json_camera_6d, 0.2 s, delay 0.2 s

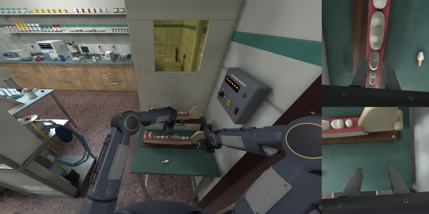R 265 255 671, 0 52 85, 100 0 0, 46. L 60 214 806, -1 78 62, -4 62 -78, 25. Base. Camera 789, 0 -78 -62
{"right": {"position": [0.265, 0.255, 0.671], "rotation": [0.004, -0.851, 0.525, 1.000, 0.003, -0.003], "gripper": 0.046}, "left": {"position": [0.060, 0.214, 0.806], "rotation": [0.999, 0.029, -0.024, -0.037, 0.621, -0.783], "gripper": 0.025}, "base": [0.000, 0.000, 0.000]}

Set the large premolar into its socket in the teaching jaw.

{"right": {"position": [0.264, 0.255, 0.670], "rotation": [0.004, -0.851, 0.525, 1.000, 0.003, -0.003], "gripper": 0.046}, "left": {"position": [0.042, 0.268, 0.768], "rotation": [0.998, -0.045, 0.050, 0.068, 0.623, -0.779], "gripper": 0.032}, "base": [0.000, 0.000, 0.000]}
